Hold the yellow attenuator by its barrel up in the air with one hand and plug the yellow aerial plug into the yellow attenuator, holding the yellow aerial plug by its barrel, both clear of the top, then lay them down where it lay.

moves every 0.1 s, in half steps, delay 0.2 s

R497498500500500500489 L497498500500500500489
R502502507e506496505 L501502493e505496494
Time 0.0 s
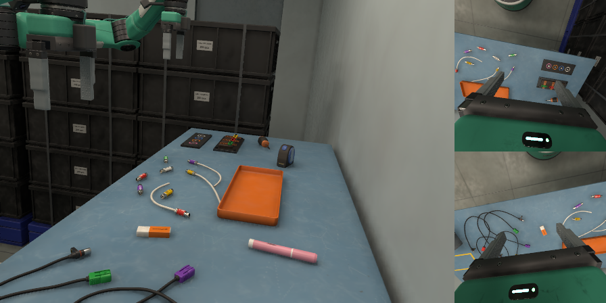C516 R438526399500600500518500598110e366510354 L460511542500600500517500598110e405495606

R509506517500500500482e509484507 L506510482500500500480e506486489
R522516537500496500500e519470515 L514522463500502500500e512474479
R535528560500492500490e531460529 L524536443500504500489e517464465
R543536572500486500500e538456539 L530546432500506500500e525476451
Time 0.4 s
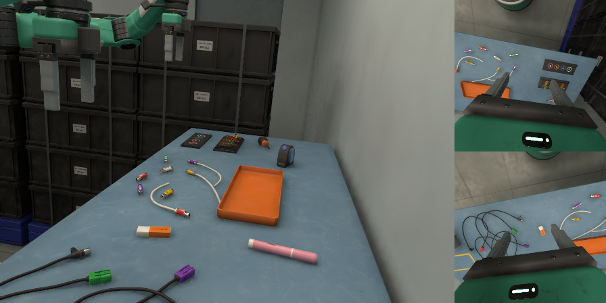C516 R440527402500600500517500598088e367508355 L461513539499600500517500598088e405493605

R545538576501476498489e543470546 L531550428500508497489
R544540574501468498500 L530554425500512497500
R542542573501460498489 L529558426500516500489
R543546572501452498500 L530560429500518500500
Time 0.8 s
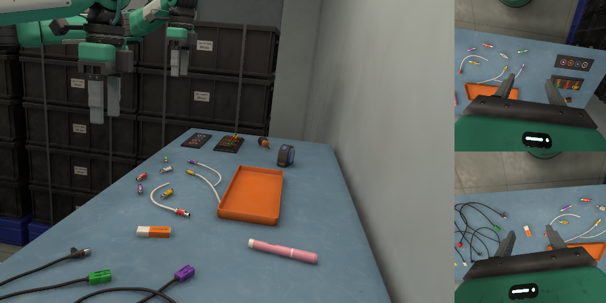C516 R450535417500600500503500600067e374500362 L468524524500600500523500597066e410489596

R542546570501448498489 L528562431498520499490
R537548567498446499500 L527564432500520497500
R537550564498444499489 L526568437500522497489
R535554560501442498500e533514566 L523572442498524499500e517532435
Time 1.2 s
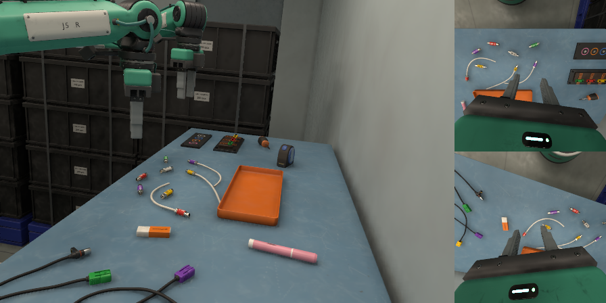C516 R460545433500600500467500594045e384504376 L475538509499600500536500593045e416495582

R533556556501438498489e528518565 L522578446498524499489e513532434
R529558550501434498500e524526564 L520580452500524497500e509536439
R526564545501432498500e519528560 L516584459500526497500e506542444
R519568535501442498500 L510584470501520498500e502544451
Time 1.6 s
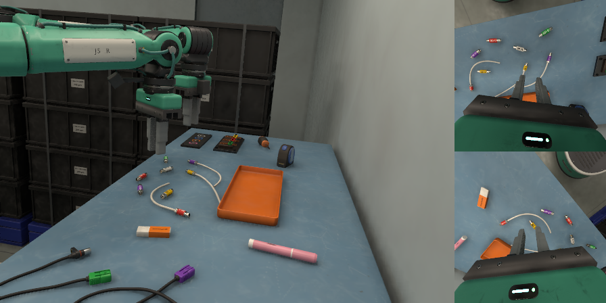C516 R468558445499600500429500570023e391507390 L481555496499600500552500585023e420501568

R512566524501458498500 L506578482500512500500e499538466
R506554515500476497500 L503560490498506499500e500534474
R502536507498490499500 L499536494e498522486
R499518502 L496516499e500514490
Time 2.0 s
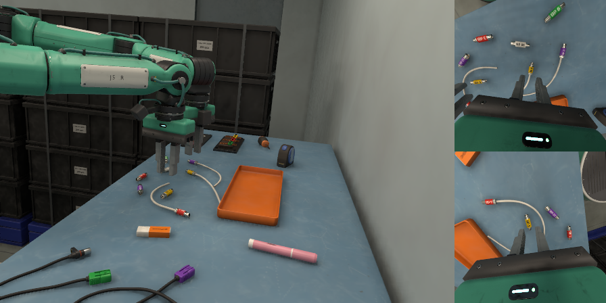C516 R472571452499600500408499540023e394514400 L483571491499600500562500578023e420510559

R496506499 L497504500e500510490
Le501504488
hold
hold
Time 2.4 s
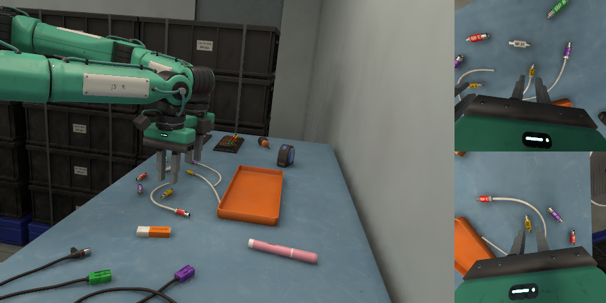C516 R473577453500600500407500535023e394516402 L484577490500600500563500578023e420513558

hold
hold
R496494499 L494496501
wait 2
L497496500
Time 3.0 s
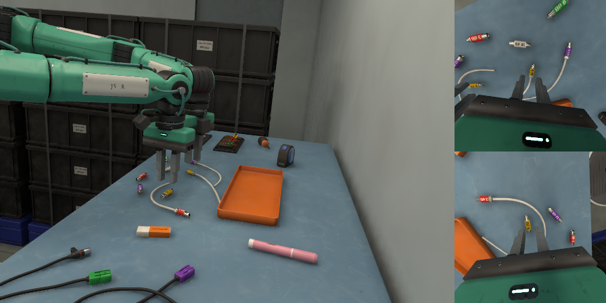C516 R472576453500600500407500536023e394516402 L483577490500600500563500578023e420513558

hold
R498502499 L497500500
R500514497 L498516503
R502524497 L498532503
R502528497 L496536502502498501500
R500528500501500498500 L497530500
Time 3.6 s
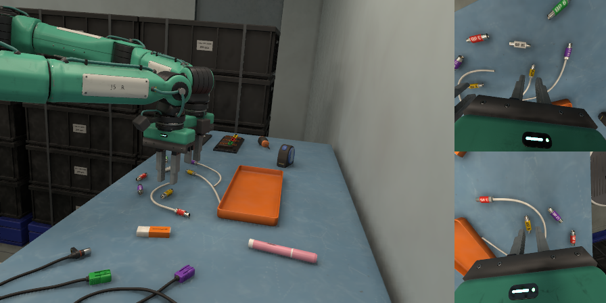C516 R473578452500600500407500536023e394517402 L483578490500600500563500578023e420513559

R497522500 L497522500
R497516500 L497516500
R497510500 L497510500
R497504500 L497504500
